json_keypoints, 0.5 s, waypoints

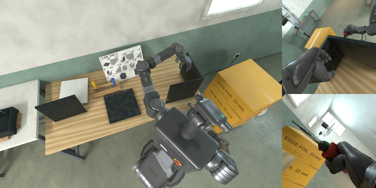R 535 -7 829, 71 -35 -62, 58 -22 79, 0, tips 16 38 119, 20 51 122, 5 44 119, -12 48 121, -28 62 109. L 520 359 1061, -2 2 -100, -55 84 3, 40, tips 15 -19 124, 21 -74 125, 4 -74 125, -13 -74 122, -28 -77 109. Base. Camera -295 1 2033, 34 38 -86, 73 -69 -2
{"right": {"points": [449.9, 34.7, 902.6, 529.0, -4.6, 820.8, 540.5, -9.0, 836.5], "thumb": [15.7, 37.8, 118.8], "index": [20.1, 51.3, 122.2], "middle": [5.0, 43.8, 119.5], "ring": [-11.6, 48.0, 120.7], "little": [-28.0, 61.5, 109.0]}, "left": {"points": [522.3, 356.5, 1180.9, 503.3, 383.8, 1061.8, 536.0, 333.9, 1060.1], "thumb": [15.1, -19.2, 124.1], "index": [21.1, -74.0, 125.5], "middle": [3.7, -73.8, 125.3], "ring": [-12.7, -74.1, 121.9], "little": [-27.8, -76.8, 108.8]}, "base": [0.0, 0.0, 0.000]}

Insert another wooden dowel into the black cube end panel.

{"right": {"points": [451.3, 22.7, 911.4, 523.5, -13.1, 822.0, 536.3, -18.1, 836.5], "thumb": [15.8, 65.9, 105.8], "index": [19.1, 32.7, 113.9], "middle": [5.0, 43.1, 118.6], "ring": [-11.4, 47.0, 120.4], "little": [-26.8, 59.9, 108.7]}, "left": {"points": [415.7, 387.9, 1107.9, 408.5, 418.8, 988.4, 420.1, 360.2, 987.5], "thumb": [15.1, -18.9, 124.9], "middle": [2.9, -73.8, 125.3], "ring": [-12.7, -74.2, 121.9]}}
